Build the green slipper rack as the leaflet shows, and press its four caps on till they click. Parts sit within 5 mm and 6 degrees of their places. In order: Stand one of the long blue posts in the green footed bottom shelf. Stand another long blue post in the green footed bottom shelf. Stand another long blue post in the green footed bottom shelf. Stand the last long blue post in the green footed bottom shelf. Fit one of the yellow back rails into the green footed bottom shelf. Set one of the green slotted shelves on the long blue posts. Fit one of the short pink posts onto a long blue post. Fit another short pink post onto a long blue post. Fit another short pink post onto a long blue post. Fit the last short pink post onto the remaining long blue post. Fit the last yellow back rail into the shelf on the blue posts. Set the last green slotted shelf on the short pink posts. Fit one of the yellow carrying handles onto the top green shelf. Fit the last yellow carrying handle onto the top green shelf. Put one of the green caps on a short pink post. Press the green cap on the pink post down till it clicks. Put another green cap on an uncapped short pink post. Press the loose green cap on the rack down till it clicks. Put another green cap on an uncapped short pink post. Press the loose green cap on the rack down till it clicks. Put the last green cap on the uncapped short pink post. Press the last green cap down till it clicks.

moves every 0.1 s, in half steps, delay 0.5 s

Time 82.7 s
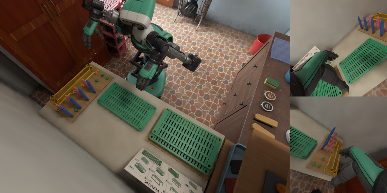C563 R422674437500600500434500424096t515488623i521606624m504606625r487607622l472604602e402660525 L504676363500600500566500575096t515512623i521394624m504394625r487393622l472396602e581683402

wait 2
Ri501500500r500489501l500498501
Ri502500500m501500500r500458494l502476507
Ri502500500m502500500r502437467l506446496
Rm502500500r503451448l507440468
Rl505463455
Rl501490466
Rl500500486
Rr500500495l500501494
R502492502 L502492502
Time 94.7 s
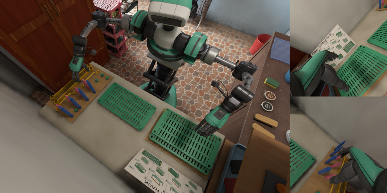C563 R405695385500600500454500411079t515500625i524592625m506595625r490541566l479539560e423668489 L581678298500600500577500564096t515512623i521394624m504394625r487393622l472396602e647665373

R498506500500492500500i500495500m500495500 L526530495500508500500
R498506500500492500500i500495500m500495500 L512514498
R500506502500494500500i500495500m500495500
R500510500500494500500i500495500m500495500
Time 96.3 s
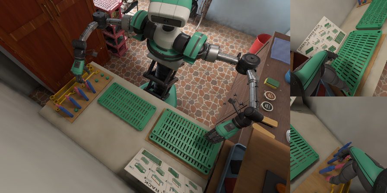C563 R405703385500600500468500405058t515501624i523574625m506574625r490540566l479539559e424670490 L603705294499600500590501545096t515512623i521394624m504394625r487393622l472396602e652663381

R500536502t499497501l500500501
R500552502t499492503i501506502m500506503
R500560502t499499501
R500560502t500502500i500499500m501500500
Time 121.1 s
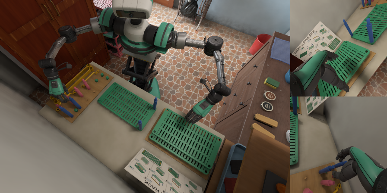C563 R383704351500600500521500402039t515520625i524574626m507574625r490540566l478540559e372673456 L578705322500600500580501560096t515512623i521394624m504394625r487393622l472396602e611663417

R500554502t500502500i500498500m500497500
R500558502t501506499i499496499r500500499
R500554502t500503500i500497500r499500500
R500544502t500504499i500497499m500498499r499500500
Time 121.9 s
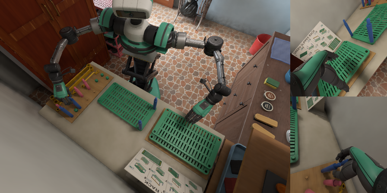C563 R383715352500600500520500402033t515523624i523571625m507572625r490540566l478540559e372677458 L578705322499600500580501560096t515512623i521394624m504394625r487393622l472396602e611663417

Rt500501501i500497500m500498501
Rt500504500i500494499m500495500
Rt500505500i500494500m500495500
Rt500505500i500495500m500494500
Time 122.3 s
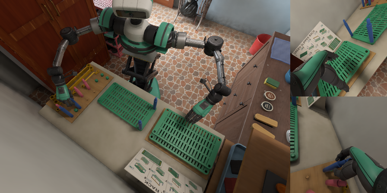C563 R383721352500600500520500402027t515527623i524569625m506569624r490540565l479539559e372678459 L578705322499600500580501560096t515512623i521394624m504394625r487393622l472396602e611663417

Rt500504500i500496500m500495500
Rt500504500i500494500m500495500
Rt500499500i500499500m500494500
Rt501508498i499497499m500497498
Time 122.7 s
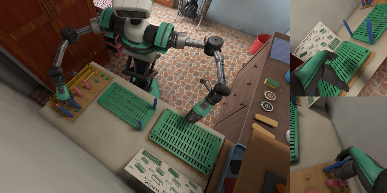C563 R383721352500600500520500402025t515526624i524566625m506567625r490540566l479539559e372679459 L578705322499600500580501560096t515512623i521394624m504394625r487393622l472396602e611663417

Rt501517495i499494498m499494497r500500497l500501498
Rt502521493i499492497m499494496l501500497
Rt501515495i499493497m500494497r500500497l501500497
Rt501515496i498492498m500492497r500500497l501500498
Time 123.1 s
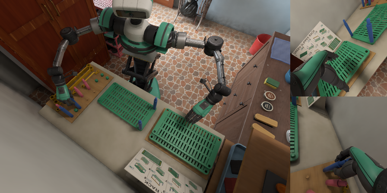C563 R383721352500600500520500402018t515529625i524562626m507561626r490540566l479539559e372679459 L578705322499600500580501560096t515512623i521394624m504394625r487393622l472396602e611663417

Rt501515496i498491498r500500497l500500498
Ri498491497r500500497l500500498
Rt501517495r500500497l500500498
Ri499491497l500501498
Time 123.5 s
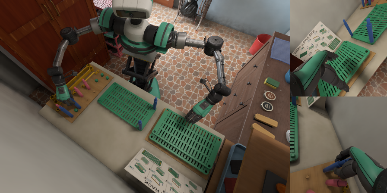C563 R383721352500600500520500402015t515531624i524562625m506561625r490540563l479539557e372679459 L578705322500600500580501560096t515512623i521394624m504394625r487393622l472396602e611663417

R500492500t502518494m500492496r500501498l500501498
R500478500
R506460502t502519494i498490497m499491496l500501499
R516446506m499491496r499501499l500501499
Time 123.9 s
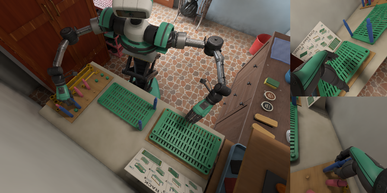C563 R383721352500600500520500402015t515531624i524561625m506560625r490539560l479539554e372679459 L578705322499600500580501560096t515512623i521394624m504394625r487393622l472396602e611663417

R540434513
R569428522
R601436531t502520493i498489496m500490496r500502499l500501499
R621460537t502521493
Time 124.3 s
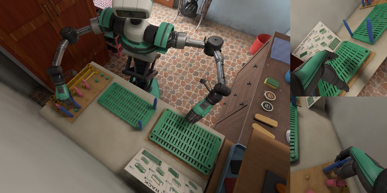C563 R383719352500600500520500402015t515531624i524561625m507561625r491540558l479540552e372678459 L578705322500600500580501560096t515512623i521394624m504394625r487393622l472396602e611663417

R619492537e500490498
R603520533
R571534524
R540534513
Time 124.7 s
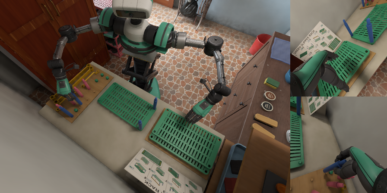C563 R393706355500600500520500402015t515531624i524561626m506560625r490541557l478541551e371674459 L578705322500600500580501560096t515512623i521394624m504394625r487393622l472396602e611663417

R514526504
hold
hold
hold
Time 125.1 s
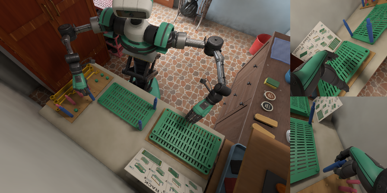C563 R415705362499600499520500402015t515531624i524561625m506560625r490543556l478542551e371673460 L578705322499600500580501560096t515512623i521394624m504394625r487393622l472396602e611663417

R502502508500500498500
R506510514
R506518512498500498500
R504524506
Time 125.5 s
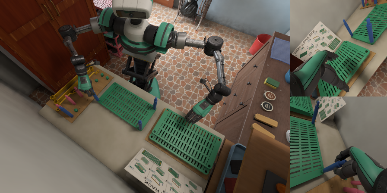C563 R418710363500600500520500402015t515531624i524561625m506560625r490543556l478542551e371675460 L578705322500600500580501560096t515512623i521394624m504394625r487393622l472396602e611663417

R502526502
R500522500
hold
R500504502
hold
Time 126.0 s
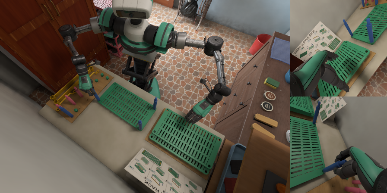C563 R419711364501600499520499402015t515531624i524561625m506560625r490543556l478542551e371675461 L578705322499600500580501560096t515512623i521394624m504394625r487393622l472396602e611663417

hold
hold
Rt501511497i499494498m500495498
Rt501500500i500499500m500499500
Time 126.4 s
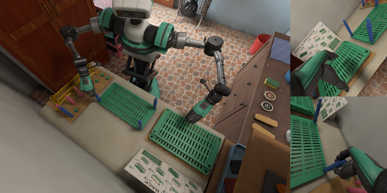C563 R419716365501600499520499402015t515531624i524561625m506560625r490543556l478542551e371677462 L578705322499600500580501560096t515512623i521394624m504394625r487393622l472396602e611663417

Rt500499500i500501500m500501500
Rt500499500i500502500m500502500
Rt500499500i500502500m500503500
Rt500498500i500503500m500503500
Rt500495500i499506500m500506500r500500503l500498503
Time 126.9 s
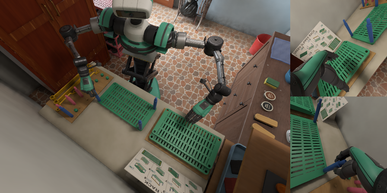C563 R419716365501600499520499402015t515530624i524561625m507561626r490543556l478542551e370677462 L578705322499600500580501560096t515512623i521394624m504394625r487393622l472396602e611663417

Rt500496500i499505500r500499504
Rt500498500r500498507l501498506
Rl501500504
R500494500r500501503l501500502
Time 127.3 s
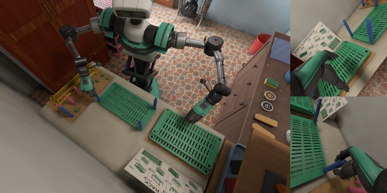C563 R419716365501600499520499402020t515528625i525564626m507563626r490543556l478542551e370677462 L578705322499600500580501560096t515512623i521394624m504394625r487393622l472396602e611663417

R500480500r500500502l500500502
R500458500r500500502
R500436500l500500502
R492428496500502500500r500499501e502470488
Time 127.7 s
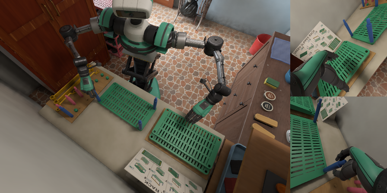C563 R419716365501600499520499402029t515524625i524569626m507569626r490541562l478540556e370677462 L578705322499600500580501560096t515512623i521394624m504394625r487393622l472396602e611663417

R476434485500504500500r500499501
R449454469500508500500t500499500i500502500m500502500l501499501
R413480448502512500500
R388498433502518500500t500497500i500502500m500503500
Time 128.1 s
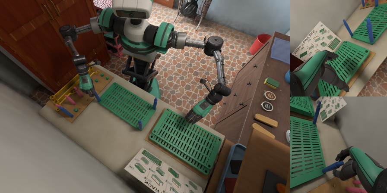C563 R419710365501600499520499402030t515524625i524569626m507569626r490541565l478540558e370676462 L578705322500600500580501560096t515512623i521394624m504394625r487393622l472396602e611663417

R380504427500518500500
R380502427500520502500t500497500i500502500m500503500e519492457
R380502427500520502500e523486453
R390502431498518502500t500498500i500502500e529492447
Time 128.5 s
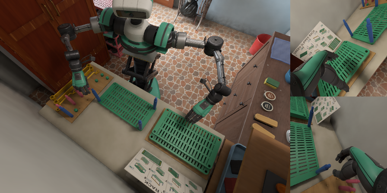C563 R412699360501600499516499401031t515524625i524570626m507570626r490540566l479539559e371671459 L578705323499600500580501560096t515512623i521394624m504394625r487393622l472396602e611663417

R407512443498514502500e529498449
R435516460498510502500
R465522479
R488520492
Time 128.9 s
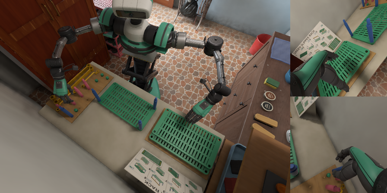C563 R389699346501600501504501400037t515521625i524572626m507573626r490540566l479539560e374671453 L578705322500600500580501560096t515512623i521394624m504394625r487393622l472396602e611663417

R498510498
R498502500500502502500
hold
hold
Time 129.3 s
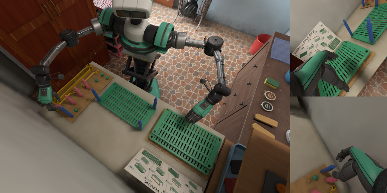C563 R372702336501600500495500400039t515520625i524574626m507574626r490540566l479539560e379669443 L578705322500600500580501560096t515512623i521394624m504394625r487393622l472396602e611663417

R502512500
R502524500
R502544500
R502554500t500501500i500499500m500499500
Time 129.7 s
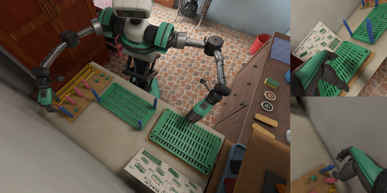C563 R371704335500600500494500400039t515520625i524574626m507574626r490540566l479539560e380670442 L578705322500600500580501560096t515512623i521394624m504394625r487393622l472396602e611663417

R502558500t500506499i500496499m500497499r500500499l500500499
R500554500t500503500i500497500r500501500l500501500
R500544500t500504499i500497499m500497499
R500534500t501510498i499495499m500495499r500500498l500500498
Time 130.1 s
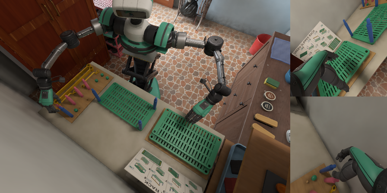C563 R371707335500600500494500400039t515520625i524574626m507574626r490540566l479539560e380671442 L578705322499600500580501560096t515512623i521394624m504394625r487393622l472396602e611663417

R502518502t500502500i500498500m500499500r500499500l500499500
Rt500497501i500502501m500501501r500500501
R500498500r500500501l500500501
Rt500500501i500498500m500498500
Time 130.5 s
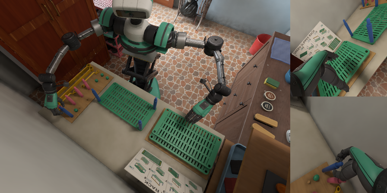C563 R372718335500600500494500400033t515523624i524571625m507571625r490540566l479539559e380676443 L578705322499600500580501560096t515512623i521394624m504394625r487393622l472396602e611663417

Rt500505500i500494500m500495500
Rt500506500m500495500
Rt500506500i500495500m500495500
Rt500504500i500494500m500495500
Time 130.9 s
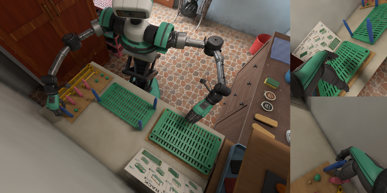C563 R372721335500600500494500400029t515525624i523569625m507570625r490540566l479539559e380678443 L578705322499600500580501560096t515512623i521394624m504394625r487393622l472396602e611663417

Rt500499500i500499500m500495500
Rt500505498i500498499m500498499
Rt501514496i499495498m499496498r500500498l500500498
Rt502521493i499491497m499494496r500500497l501500497
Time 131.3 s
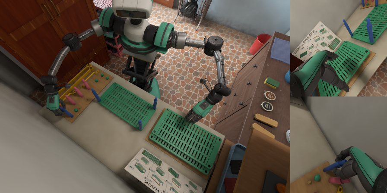C563 R372721335500600500494500400021t515529624i524565626m507565625r490540566l479539559e380678443 L578705322499600500580501560096t515512623i521394624m504394625r487393622l472396602e611663417

Rt501516495i499492497m500494497r500500497
Rt501514496r500500497l501501497
Rr500500497
Ri498492498r500500497l500500498
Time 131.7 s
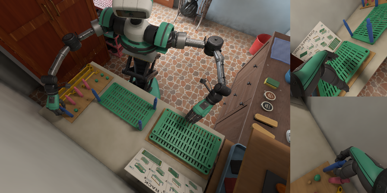C563 R372721335500600500494500400018t515530624i524562625m507562625r490540566l479539559e380678443 L578705322499600500580501560096t515512623i521394624m504394625r487393622l472396602e611663417

Rt502515496r500500497l500500498
hold
Rr500501497l500501498
R500492500
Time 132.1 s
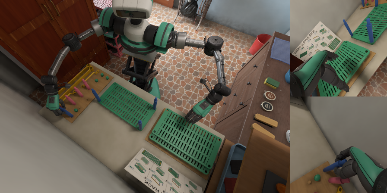C563 R372721335500600500494500400015t515532624i524562625m507562625r490540562l479540555e380678443 L578705322499600500580501560096t515512623i521394624m504394625r487393622l472396602e611663417

R500480500
R500462500500498500500r499501499l500501499
R500444502500494500500e498472498
R510438516500486500500
